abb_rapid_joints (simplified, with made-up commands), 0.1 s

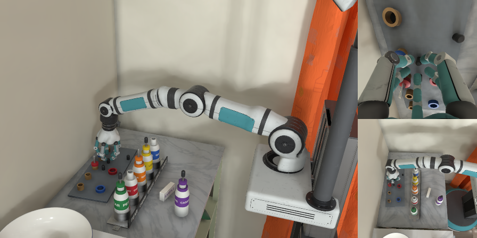R joints 8 74 38 0 62 -134, 818 -109 52, 9 -1 -100, -58 81 -7, 32, tips 0 -24 146, 22 -8 147, 14 20 146, -14 20 146, -23 -7 147. Torso joints 757. Base. Camera 139 1166 995, 23 -85 -46, -96 -28 4
MoveAbsJ [8.3,74.3,38.0,0.0,62.1,-134.2], v10, fine, tool0;
g_MoveTo 32.1;
Set_thumb [0.0,-23.5,146.5];
Set_index [22.2,-7.5,146.7];
Set_middle [13.9,19.7,146.4];
Set_ring [-14.4,19.9,146.1];
Set_little [-22.7,-7.0,146.6];
Set_torso [756.5];
Set_base [0.0,0.0,0.0];

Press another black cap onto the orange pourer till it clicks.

MoveAbsJ [8.3,75.8,37.7,0.1,60.8,-134.2], v150, fine, tool0;
g_MoveTo 24.9;
Set_thumb [0.0,-18.5,146.5];
Set_index [17.2,-5.5,146.7];
Set_middle [11.9,15.7,146.4];
Set_ring [-12.4,16.9,146.1];
Set_little [-17.7,-6.0,146.6];
Set_base [0.1,0.1,0.0];
